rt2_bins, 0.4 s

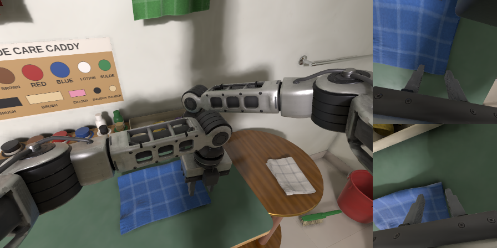R 528 -97 828, 1 7 -100, 9 -99 -7, 44. L 400 -103 828, 1 7 -100, 9 -99 -7, 44. Base. Head -10 37. Camera 126 -15 1264, 79 -14 -60, -17 -99 0

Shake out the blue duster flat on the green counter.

0 129 130 121 125 130 140 153 130 124 121 124 131 140 153 128 128 128 128 128
